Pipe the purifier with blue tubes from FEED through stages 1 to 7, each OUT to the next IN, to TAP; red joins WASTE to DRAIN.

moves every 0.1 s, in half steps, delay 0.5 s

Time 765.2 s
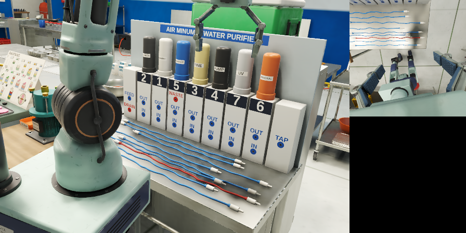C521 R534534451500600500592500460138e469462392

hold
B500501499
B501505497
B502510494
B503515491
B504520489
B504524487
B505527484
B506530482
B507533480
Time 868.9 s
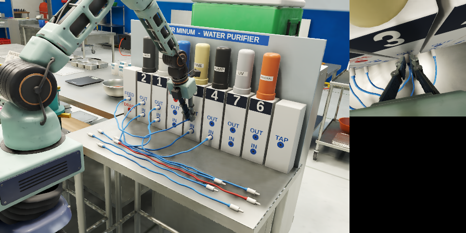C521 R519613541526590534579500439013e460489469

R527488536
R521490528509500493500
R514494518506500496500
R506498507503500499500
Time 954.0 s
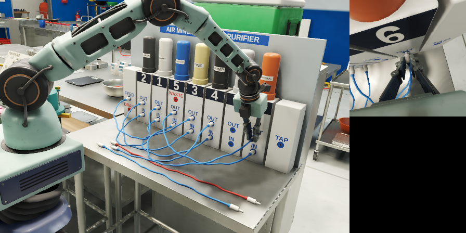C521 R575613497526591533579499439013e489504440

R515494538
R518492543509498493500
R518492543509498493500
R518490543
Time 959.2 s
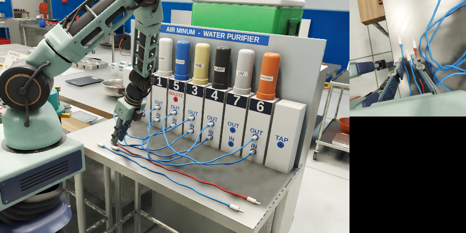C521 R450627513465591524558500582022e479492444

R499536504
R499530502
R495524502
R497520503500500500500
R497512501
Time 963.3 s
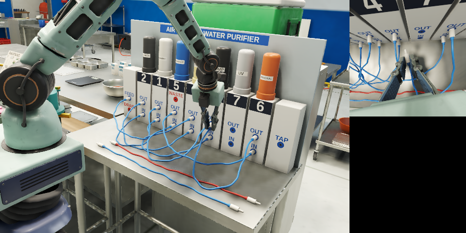C521 R539608504519591538589501453013e473485435

R513540516
R507524509
hold
hold
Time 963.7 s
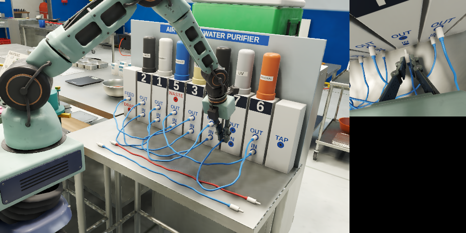C521 R551619505526591534579500439013e480494443

hold
R499500502
hold
R504504506
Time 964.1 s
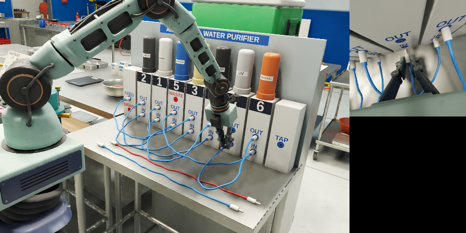C521 R553626507526591534579500439013e484501447

R508506507
R508508507
R504506506
R504504506
R504502506
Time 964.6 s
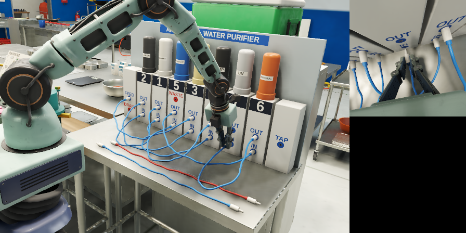C521 R553626508526590534579500439013e484500447

R504500506
R504498506
R505498508
R506498511501500498500
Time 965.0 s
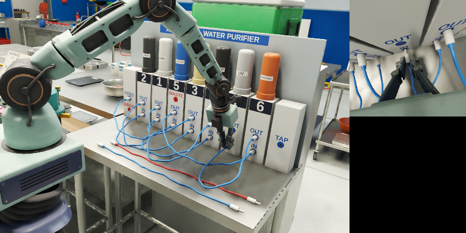C521 R554628509526591534579500439013e485502448

R508498514
R509498514
hold
hold
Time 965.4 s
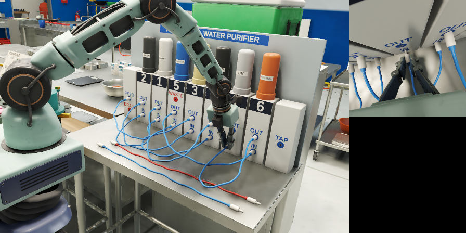C521 R555628510526591533579500439013e486503449

R505498508503500497500
hold
hold
R509496516503500497500
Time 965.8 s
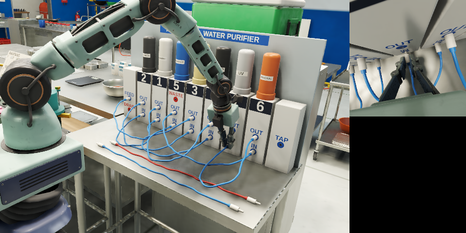C521 R556628511526591533579500439013e485504450

R515494523506498496500
R519492529507498494500
R520490536507500492500
R525488542510500491500
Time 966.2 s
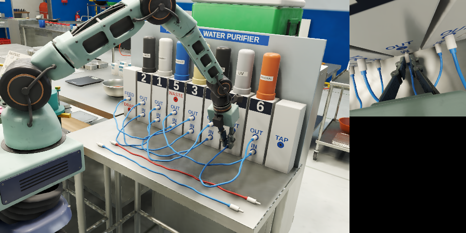C521 R556628511526591533579500439013e486504450

R528488545
R523488539510498491500
hold
R519490529507500494500
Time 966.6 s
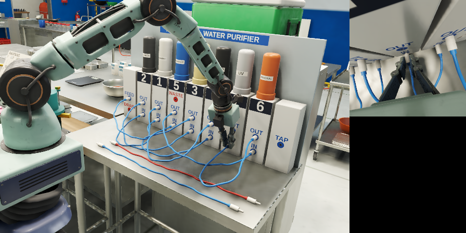C521 R556628511526591534579500439013e486505450

R512494518503500497500
R504496506501500498500
R499498497501500498500
R497498497500500500500
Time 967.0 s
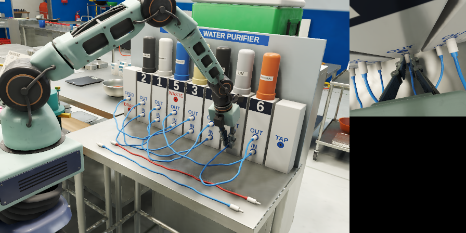C521 R557628513526590534579500439013e486506451

R497498497
hold
hold
R497498497500500500513
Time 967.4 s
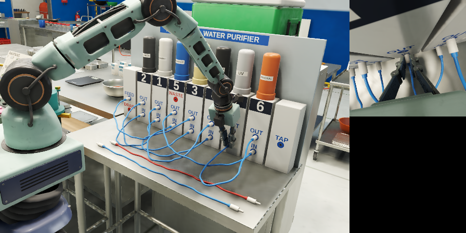C521 R557628513526591533579500439013e486505451

R497494497
R493474491
R491454486
R489444479500502500496
R487442472500508500500
R489446463499520502500
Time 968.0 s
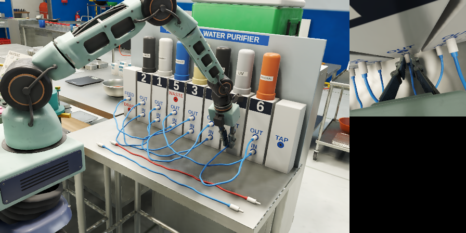C521 R557628512526591533579500439015e486505451

R490448455499530502500
R491450451500536500500
R492456448500536500500
R492466443499538502500
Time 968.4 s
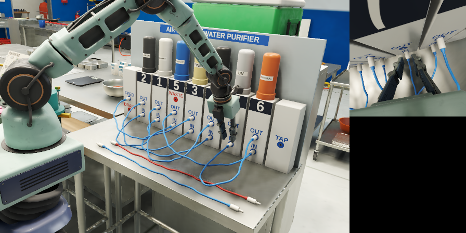C521 R555618509527590533578500438026e482498448

R491476441499538502500
R492486439500536500500
R492496437498538499500
R492510432498538499500
